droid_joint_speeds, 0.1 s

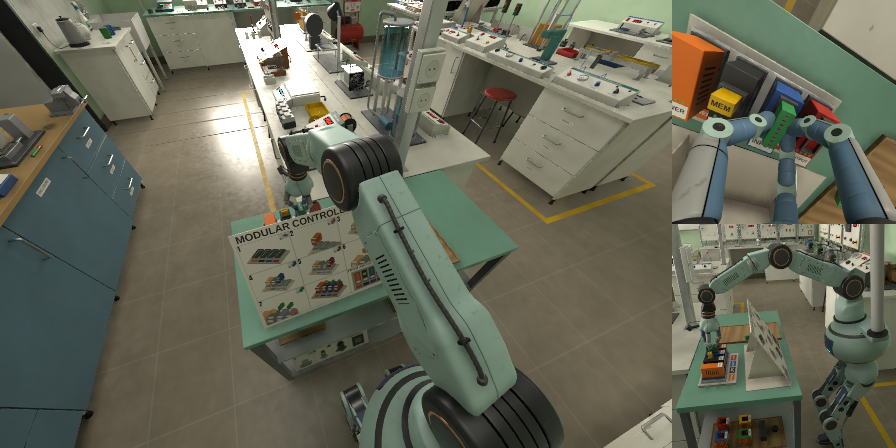R joints -8 51 60 -1 57 101, 647 94 108, 7 1 -100, -4 -100 -2, 8, tips 0 -18 145, 5 7 142, -5 7 143. Torso joints 282. Base. Camera 43 183 728, 60 -22 -77, -35 -94 0

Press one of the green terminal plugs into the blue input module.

[0.00, 0.05, -0.01, 0.00, -0.03, 0.00, 0.76, 0.000, 0.000, 0.000, 0.000, 0.000, 0.000, 0.000, 0.000, 0.000, 0.000, 0.000, 0.000, 0.00]
